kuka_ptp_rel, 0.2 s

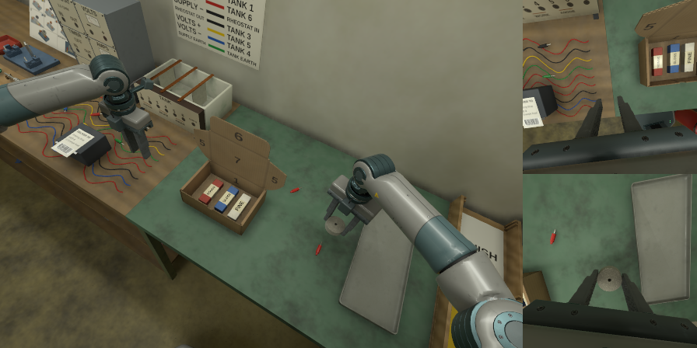R joints 108 36 -109 83 -75 84 -112, 691 -263 978, 0 -1 -100, -42 -91 0, 55. L joints 110 50 -99 90 102 -95 32, 640 362 1044, 1 0 -100, -12 -99 0, 36. Torso joints 653. Base. Camera 244 -118 1687, 59 14 -80, 36 -93 10

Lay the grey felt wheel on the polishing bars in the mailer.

R: PTP_REL {A1 1.22, A2 -2.98, A3 -0.03, A4 3.81, A5 0.89, A6 -0.99, A7 3.50}
R: GRIP(46.8)
L: PTP_REL {A1 0.06, A2 -0.01, A3 0.02, A4 -0.03, A5 0.04, A6 -0.07, A7 -0.01}
